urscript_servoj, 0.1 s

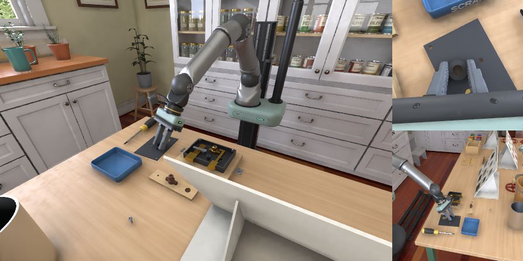R joints 0 41 -10 82 2 25 9, 748 -106 19, 51 -15 -85, -29 -96 0, 28. Torso joints 336. Base. Camera 1128 287 397, -73 -45 -52, -52 85 -1
servoj([0.0049, 0.7123, -0.1761, 1.4381, 0.0363, 0.4442, 0.1576])
rq_move(191)
set_torso([0.336])
set_base([0.000, 0.000, 0.0000])

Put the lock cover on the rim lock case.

servoj([0.0189, 0.6928, -0.1597, 1.4160, 0.0363, 0.4910, 0.1339])
rq_move(215)
